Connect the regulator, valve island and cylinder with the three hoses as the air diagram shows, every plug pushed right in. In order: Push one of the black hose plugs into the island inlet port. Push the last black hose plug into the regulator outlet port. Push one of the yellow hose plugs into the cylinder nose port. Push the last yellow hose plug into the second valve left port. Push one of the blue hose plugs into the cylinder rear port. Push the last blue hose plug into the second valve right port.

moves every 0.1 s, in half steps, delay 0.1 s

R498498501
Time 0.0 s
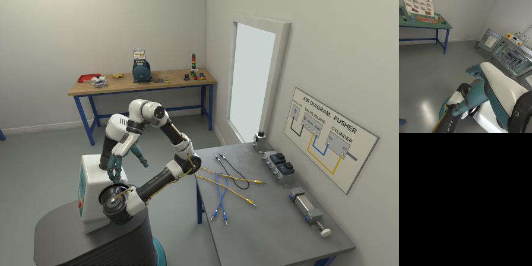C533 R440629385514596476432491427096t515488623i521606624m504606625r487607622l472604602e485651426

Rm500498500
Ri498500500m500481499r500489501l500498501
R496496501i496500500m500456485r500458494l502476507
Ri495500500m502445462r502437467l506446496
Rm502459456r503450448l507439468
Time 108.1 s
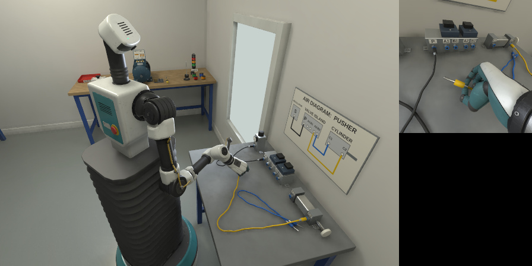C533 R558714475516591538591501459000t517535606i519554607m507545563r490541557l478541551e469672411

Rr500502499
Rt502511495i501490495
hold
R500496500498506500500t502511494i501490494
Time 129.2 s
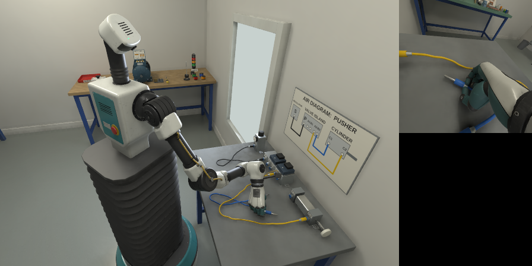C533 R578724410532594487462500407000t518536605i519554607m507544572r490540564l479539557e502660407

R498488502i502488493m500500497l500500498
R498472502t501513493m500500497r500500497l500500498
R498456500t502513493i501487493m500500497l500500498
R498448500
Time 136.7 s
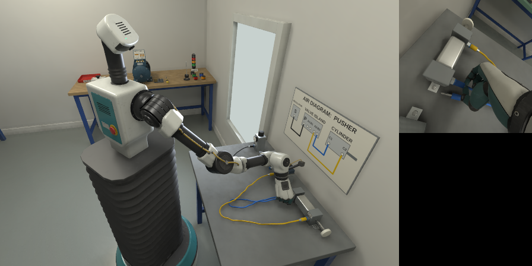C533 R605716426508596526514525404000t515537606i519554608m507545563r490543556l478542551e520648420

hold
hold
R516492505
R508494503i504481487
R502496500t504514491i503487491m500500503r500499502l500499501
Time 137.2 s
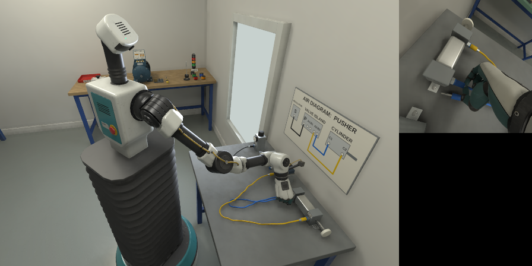C533 R605716426509596526514525404000t516537606i519554608m507545563r490543556l478542551e520648419

R498496500t502502497i500500497m500499506r500498506l501498505
R496494502t502493501i499510500m500499510l501497506
R494490502t502492501i499512501r500499508l501498506
R484472501498500498500t502492501i499511501
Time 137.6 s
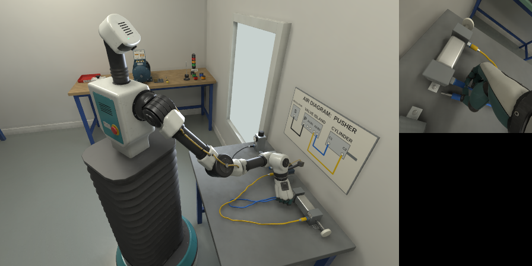C533 R605717427510596527515526404000t516535606i519557607m507544569r490541561l478540555e519650416

R468456500494500492500t500497500i499504500m500500502r500499503
R452458503487496485500r500500501l500500502
R440472508481494477500i500498500
R431490512477494477500t500501500
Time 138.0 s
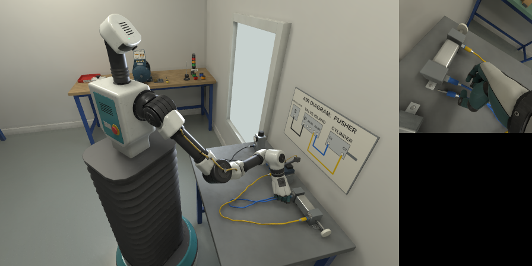C533 R600711427515596523517520403012t518528607i517566608m507543574r490540566l479539559e515651407

R427504517477492479500t500504500i500495500
R437512516481492487500t500505498i500496498r500500499l501500499
R451514511488492495500t500503500i500497500r500499500l501500500
R472508506494496498500t501505498i501495498m500500499r500500499l500500499
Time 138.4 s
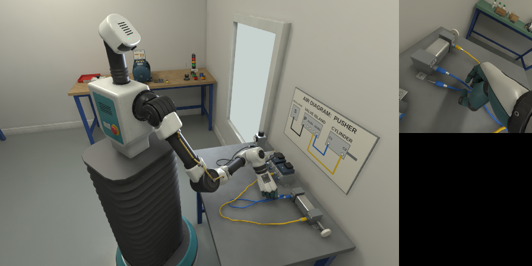C533 R588711429526596509523503403007t517531606i518562607m507543574r490540566l479539560e502659403

Rt500500501i500500501m499500501r500500501l500500501
Rt501504498i501495498m500500499r500500499l500500499
Rt499498501i499502501m500500501r500500501l500500501
hold
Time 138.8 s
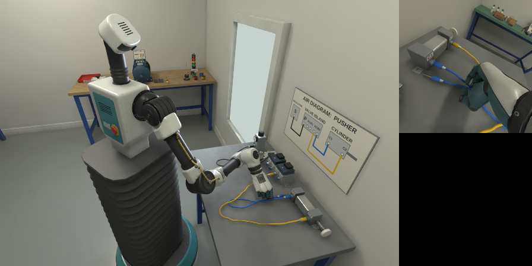C533 R584712429527596507525500403002t518534606i518560607m506543574r490540566l479539559e499661404

hold
Rt500499501i500501501
R500498502
hold
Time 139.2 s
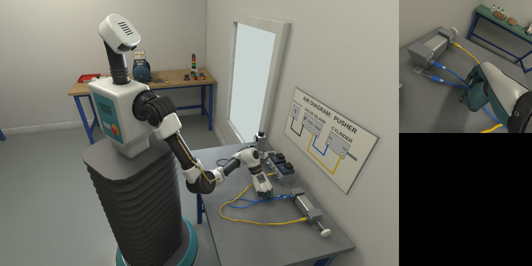C533 R584712429527596507525500403005t517533606i518561608m507543574r490540566l478539560e499661404

hold
R498496502
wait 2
R516512503494496506500
R534528504491490511500
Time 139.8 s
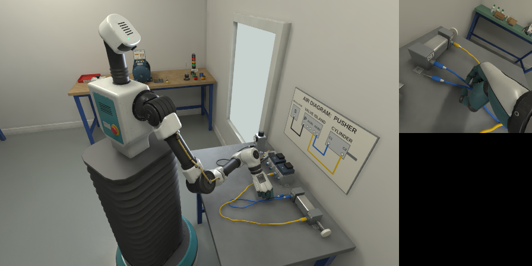C533 R585712430527596507525500403005t517533607i518561608m507543574r490540566l478539560e500661404

R540540505491490513500
R532544502493492510500
R518538501496494506500
R508530499498496502500
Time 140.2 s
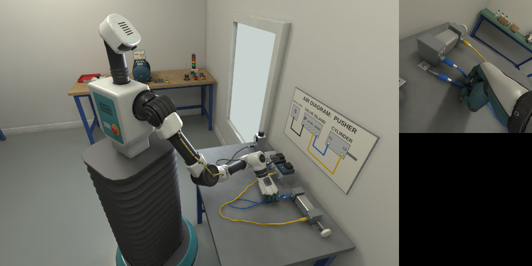C533 R592721430518598503531497405005t517533607i518561608m507543574r490540566l478539560e504661414

R500516500
R498508500
Ri499501501
Ri499502501
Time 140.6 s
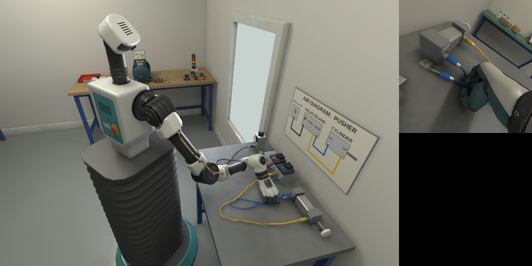C533 R593723430518598502532496405004t517533607i518560607m507543574r490540566l478539560e504661417

hold
Rt500505500i500496501
Ri500496501
Ri500496501
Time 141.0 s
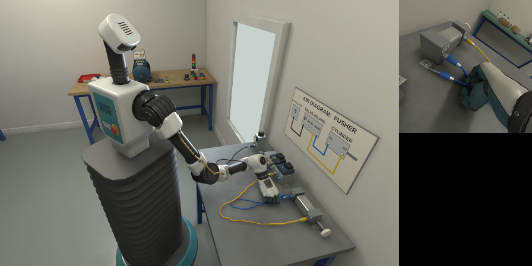C533 R593723430518598502532496405001t517535607i518559607m507543574r490540566l478539560e504661417

Ri500496501
Ri500496501
Rt500502499i501495500
Rt500504499i500501500
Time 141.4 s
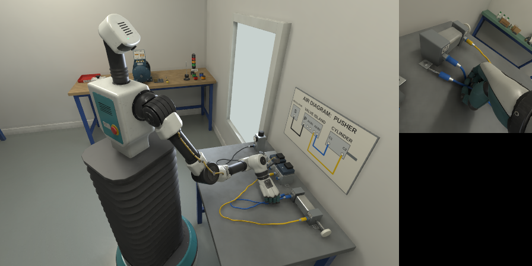C533 R593723429518598502532496405000t518537607i519555608m507543574r490540566l478539560e504661417

Rt500505499
Rt500505499
Rt500505499
Rt500505499
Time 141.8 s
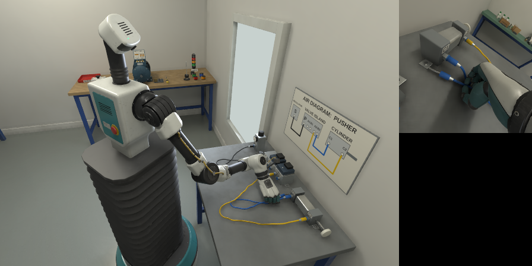C533 R593723430518598502532496405000t518540607i519558608m507543574r490540566l478539560e504661417

Rt500503498i500497499r500500499l501500499
Rt501508495i501491496m500500497r500500497l501500498
Rt502513491i503487493l501500497
Rt502514490i503486492m500500497r500500497
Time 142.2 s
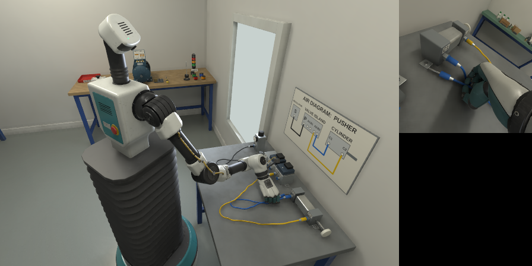C533 R593723430518598502532496405000t518540607i518557608m507543573r490540565l479539559e504661417

Rm500500497r500500497l501500497
R492500503m500500497r500500497
R486494507t502513491m500500497r500500497l501500498
R479488511502498500500m500500497r500500497l500500498
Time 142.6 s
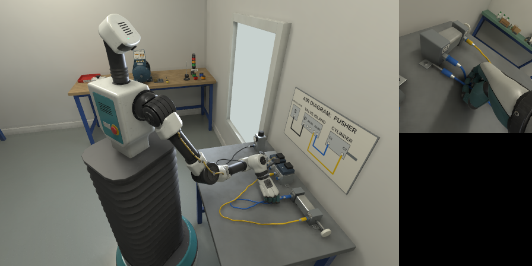C533 R593723430518598502532496405000t518541606i519557607m507543569r490540561l480539555e504661417

R471486516504498500500m500500497l500500498
R465486518506496500500m500500497r500501497l500501498
R465486520508496497500m500500497
R471488514506496498500m500501498l500501499
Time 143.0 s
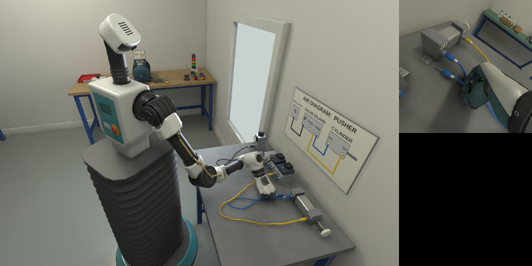C533 R588721433519598505534498406000t518541606i519557607m507544565r490540558l479540553e501662414

R484492507m500501498r500501499l500501499
Rm500501499
Rr499501499l500501499
Rr499501499l500501499
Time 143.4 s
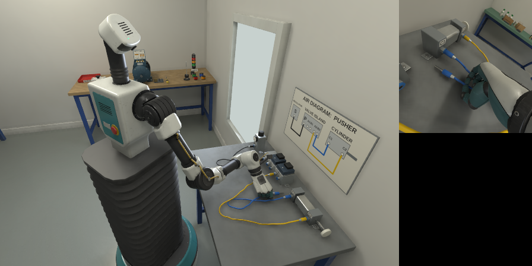C533 R585720434519598507535500406000t518541606i519556607m507545563r490541557l479541552e499663411

hold
Rr500502499
R500490502500502498500t501511492i502489494r500501500l500500501
R502478502502504496500t501503496i501496497m500499505r500499504l501498502
R508470503501508490500t500494499i500503500m500501507r500498509l501497505
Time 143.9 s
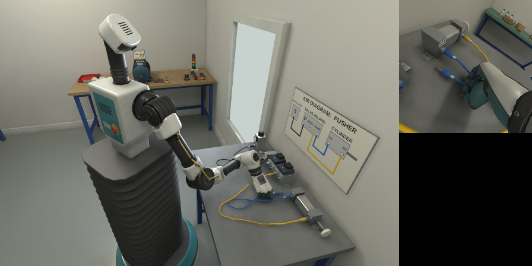C533 R585719434520598507535500406000t518541606i519556607m507545563r490543556l478542551e499663411

R514474505503514484500t500491501i499506501m499499510r500499506l501498507
R519482509505518480500t499491501i499507502r500500503
R521486511507518480500m500499504r500500502
R519488509507516482500t500499500i500501500r500499503l500500502
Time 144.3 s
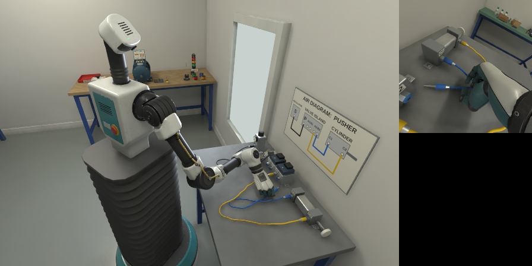C533 R588715435530595507527499404005t518532606i518562608m506543573r490541563l479539558e500663412

R512490505505512486500r500500502
R506494504503508492500r500500501
hold
hold
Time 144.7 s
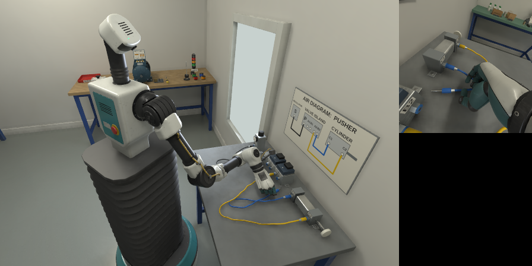C533 R592713436540592507518500402007t518531606i518563608m507543574r490541566l479539560e500663415

hold
R504502504500490500500t500498500i500502500
R510508507500482500500
R517514509500472500500t500498500
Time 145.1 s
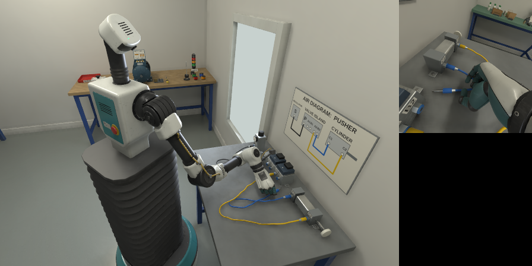C533 R593714437540591508520500402007t518531606i518563608m507543574r490541566l479539560e500663415

R521518513500468500500
R521524513500468500500
R519526511500470498500
R512530507500478498500
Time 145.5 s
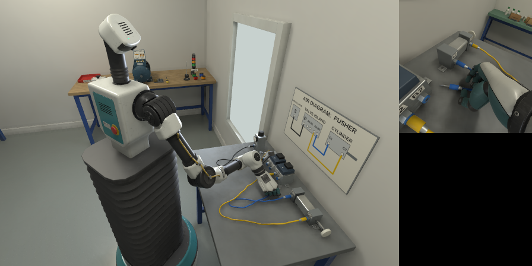C533 R597718439537592516539500408010t518529606i518565608m507543574r490541566l479539560e500663414

R506528504500488498500
R502518504500494500500
hold
Ri499500500
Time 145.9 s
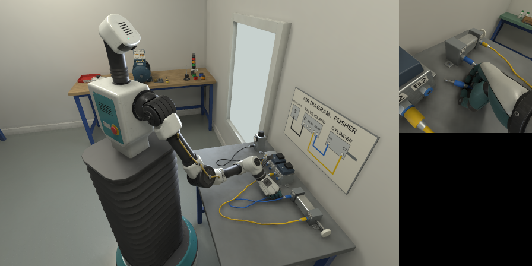C533 R599724440536591519549499413010t518529606i518565608m507543574r490541566l479539560e500663415

Rt500505500i500495500
hold
Ri501495500
Ri501495500
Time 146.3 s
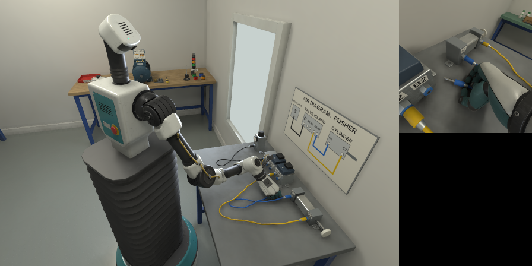C533 R599724440535591520549500413005t518533606i518561608m507543574r490541566l479539560e500663414

Ri501495500
Rt500501500i500495500
Rt500498500i500499500
Rt500505498i501494497m500500499r500500499l500500499
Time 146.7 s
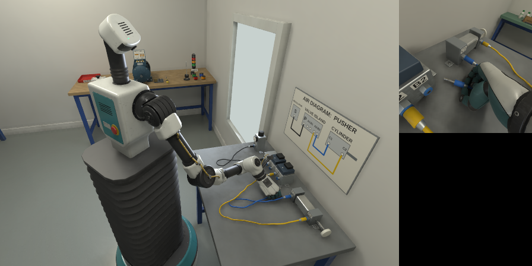C533 R599724440535591520549500413001t518534606i519557608m507543574r490541566l479539560e500663414

Rt501511495i502490494m500500497r500500497l501500497
Rt502515493i503487492
Rt501512494i502489494m500500497r500500497l501501497
Rt500508496i501493497m500500497r500500497l501501497
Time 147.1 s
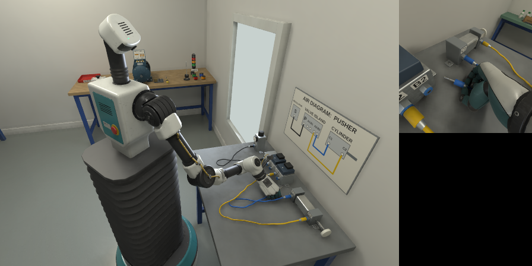C533 R599724440535591520549500413000t518535606i519554607m507543572r490541563l479539557e500663414

R498494500t500506497i501495498m500500497
R498480500m500500497r500500497l500500498
R498464500i501494497m500500497l500500498
R498450500m500500497r500501497l500500498
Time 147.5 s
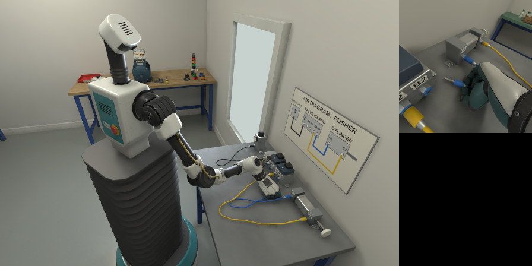C533 R599723440535591520549500413000t517535606i519555607m507544568r490541560l479540554e500663414

R498450500
R498464502m500500497r500501498l500501498
hold
hold
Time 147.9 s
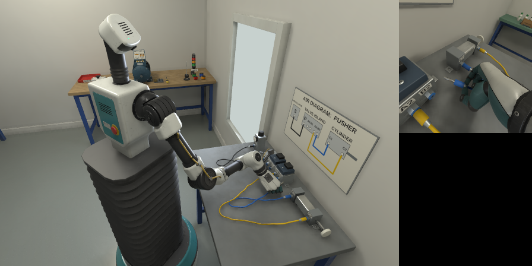C533 R599715440535591520549500413000t517535606i519554607m507544565r490541557l479540552e501661410

R500496500m500502499r499501499l500501499
hold
hold
R487494509504506504500
R473490520509514509500
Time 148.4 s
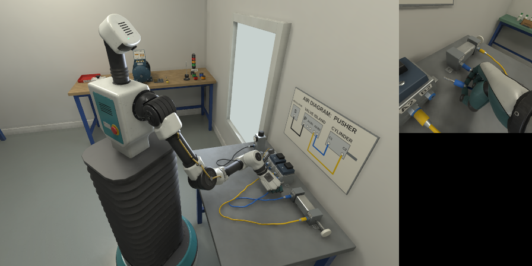C533 R599714440535591520549500413000t517535606i519554607m507545562r490542556l478542551e501661410

R460486531513522515500
R452486537515526519500
R449490541517526523500
R448496539519526523500
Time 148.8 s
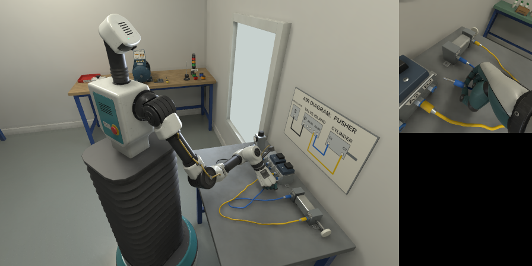C533 R592713446530592523537511408000t517535606i519554607m507545562r490542556l478542551e501662413

R462508536517524519500t501508497i501493497r500501500
R480520531513520513500t501507497i501494497
R506522524508512507500
R523514515
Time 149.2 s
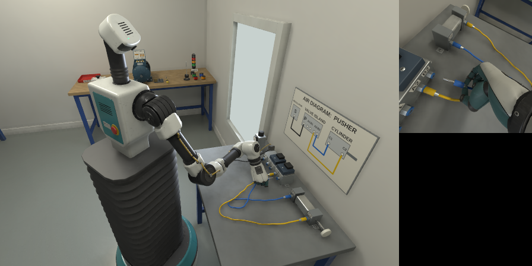C533 R584715453523593530519526405000t517535607i519554608m507545562r490543556l478542551e501663418

R520506507
hold
hold
hold
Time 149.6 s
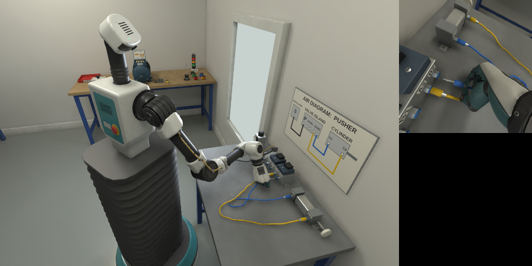C533 R588717455522592531517528405000t517535607i519554608m507545562r490543556l478542551e503662423

hold
hold
hold
R498496498
hold
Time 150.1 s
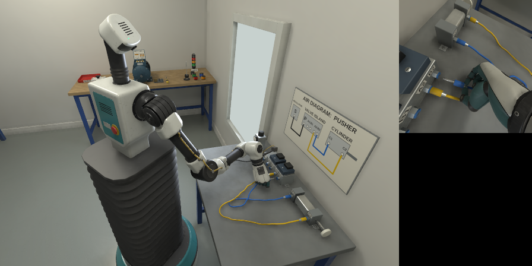C533 R588717455522592531517528405000t517535607i519554608m507545562r490543556l478542551e503662423

hold
hold
R504496504500502500500
R510496505500504500500
R512496505
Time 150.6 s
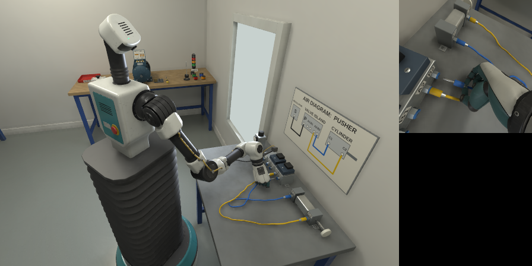C533 R588717455522592531517528405000t517535607i519554608m507545562r490543556l478542551e504662423

R508496503
R508496501
R508496503
R508496503
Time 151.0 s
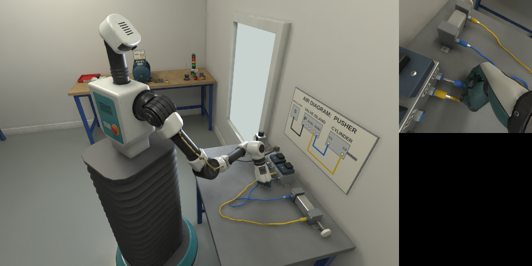C533 R591717456523592531515528405000t517535607i519554608m507545562r490543556l478542551e505661425

R506496504
R504496502
hold
hold
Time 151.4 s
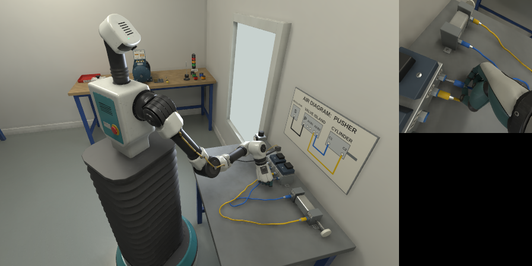C533 R593717456523592531515528405000t517535607i519554608m507545562r490543556l478542551e506660427

hold
R502496502t502510495i502491495
R508496501
R510494503
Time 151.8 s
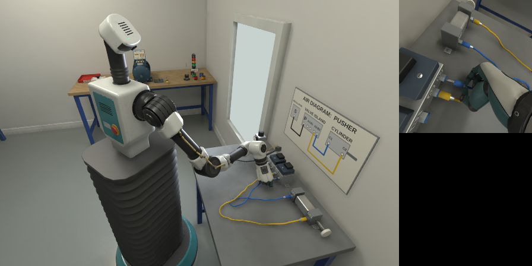C533 R593717456523592531515528405000t517535607i520554608m507545563r490543556l478542551e507660427

R512492505t501511494i501490494
R516492505t501513493i501488493
R518492507t502515491i502486491
R518492507t503517490i503485490
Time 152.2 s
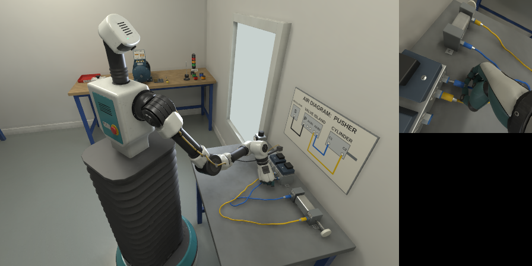C533 R595717457523592531515528405000t517536606i519554608m507545563r490543556l478542551e508659429

R518490507t504518489i504483488
R523486509t504520488i504481487
R527484510
R531484512
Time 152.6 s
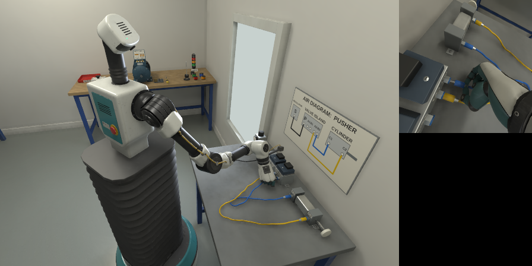C533 R596717457522593530515528405000t515537606i519555608m507545563r490543556l478542551e509658431

R531486510
R531484510
R531484510
R531484510
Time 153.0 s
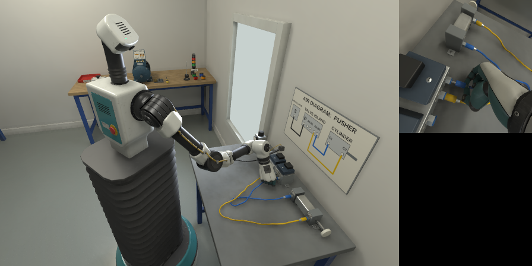C533 R596717457522593530514527405000t513538605i519555608m507545563r490543556l478542551e510657432

R533484512
hold
R535484512
R537486512
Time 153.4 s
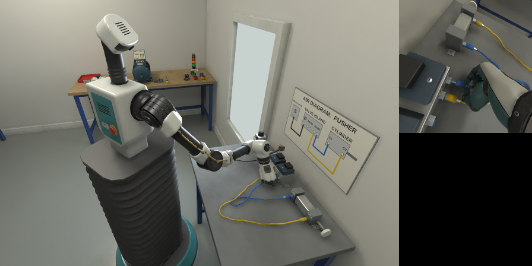C533 R597717457522593530513527405000t513538605i519555608m507545563r490543556l478542551e511656433

R537490512
R537490512
R537490512
hold
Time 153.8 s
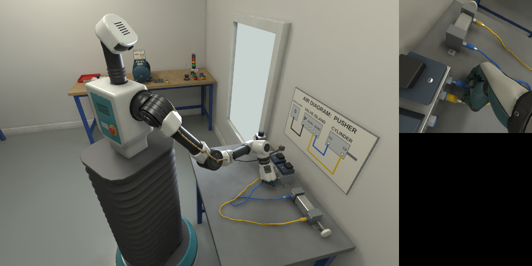C533 R598717458523593530514527405000t514537605i519555608m507545563r490543556l478542551e511656434

hold
hold
R514492503
R506494502t506518489
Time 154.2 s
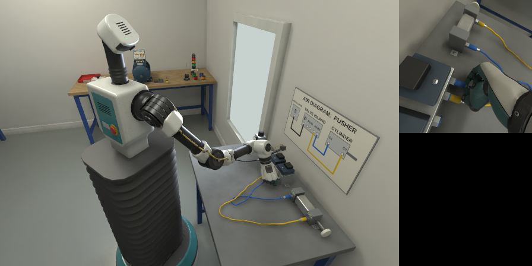C533 R599717458523593530514528405000t514537605i519555608m507545563r490543556l478542551e512655435

R502496500t505513493i503487491m500499503r500499502l500499501
R498496500t504501499i501500497m500499506r500498506l501499503
Rt503493503i499509500m500498508r500498505l501498507
R496492502t503492501i499511500r500498507l501499505
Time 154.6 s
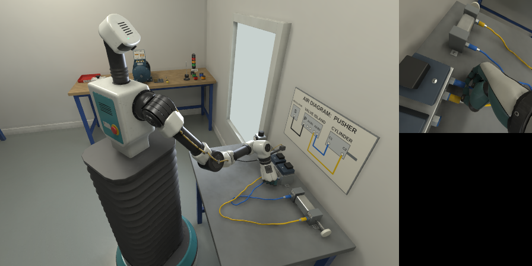C533 R599717458523592531515528405000t515536605i519556607m507544567r490541560l478541553e511656433

R488476499t502492501i498510501m499500506r500499505
R472458496498500498500i499504500r500499503l500500502
R449448489492502493500t500499500i499500500r500500502
R429448485487504489500i500498500m500500501l500500502
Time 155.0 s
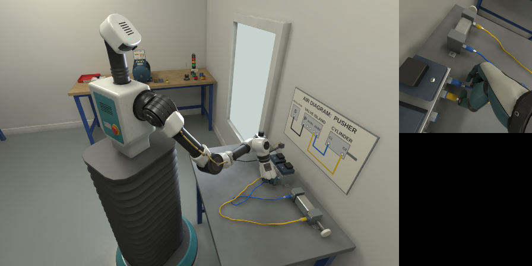C533 R596712457524592530515527405013t518527607i517567608m506544574r490540565l479540558e509658430

R413450482483504485500t499501500
R411454480483504483500t500501500i500499500
R415460481483504483500t500501500
R427466483485504485500l500499501
